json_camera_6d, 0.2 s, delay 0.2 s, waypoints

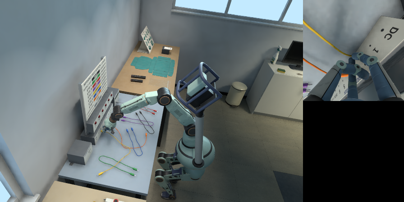R -369 237 1583, -51 63 59, -84 -50 -20, 12, tips 0 27 106, 7 0 145, -8 -1 146. Base. Camera 1236, 10 -79 -61
{"arm": {"position": [-0.369, 0.237, 1.583], "rotation": [-0.171, 0.595, -0.785, -0.842, -0.502, -0.198], "gripper": 0.012, "thumb": [0.000, 0.027, 0.106], "index": [0.007, 0.000, 0.145], "middle": [-0.008, -0.001, 0.146]}, "base": [0.000, 0.000, 0.000]}

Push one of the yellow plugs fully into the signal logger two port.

{"arm": {"position": [-0.359, 0.225, 1.578], "rotation": [-0.170, 0.594, -0.786, -0.838, -0.508, -0.202], "gripper": 0.027, "thumb": [0.000, 0.027, 0.105], "index": [0.008, 0.020, 0.149], "middle": [-0.006, 0.019, 0.147]}, "base": [0.000, 0.000, 0.001]}
